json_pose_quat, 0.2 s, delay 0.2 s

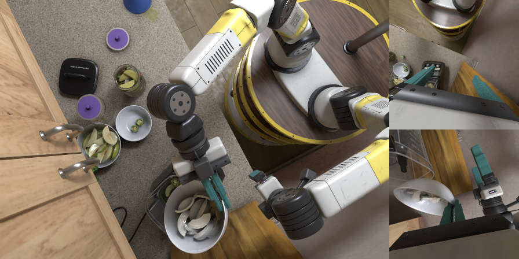R 599 79 545, 15 89 -43, -98 19 7, 6. L 495 155 408, 0 0 -100, 0 100 0, 110. Camera 576 -64 1331, -3 -3 -100, -80 60 1
{"right": {"position": [0.599, 0.079, 0.545], "rotation": [0.396, -0.522, 0.664, 0.361], "gripper": 0.006}, "left": {"position": [0.495, 0.155, 0.408], "rotation": [0.001, 0.000, -1.000, 0.000], "gripper": 0.110}}

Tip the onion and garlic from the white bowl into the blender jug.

{"right": {"position": [0.598, 0.103, 0.540], "rotation": [0.396, -0.522, 0.655, 0.376], "gripper": 0.000}, "left": {"position": [0.495, 0.155, 0.409]}}
